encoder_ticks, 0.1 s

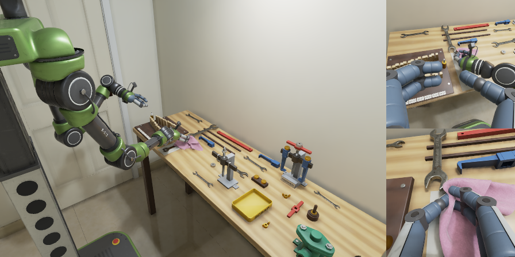R joints -27 18 64 41 -24 68, 699 69 881, 83 -1 -56, -2 -100 0, 0, tips 0 -4 146, 12 5 147, -12 4 146. L joints 18 -4 134 65 -100 63, 516 190 1119, 78 -25 -57, -31 -95 0, 24, tips 0 21 129, 12 -20 130, -12 -20 130. Torso joints 694. Base. Camera -20 -980 1679, 51 70 -50, 80 -60 -2
1739,2253,2780,2513,1771,2819,0,0,-4,146,12,5,147,-12,4,146,2254,1997,3570,2784,908,2765,24,0,21,129,12,-20,130,-12,-20,130,694,0,0,2048

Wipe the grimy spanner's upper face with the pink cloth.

1706,2177,2880,2425,1767,2922,0,0,26,125,12,-21,132,-12,-18,134,2253,1998,3569,2784,908,2765,24,0,22,129,12,-20,130,-12,-20,130,694,0,0,2048
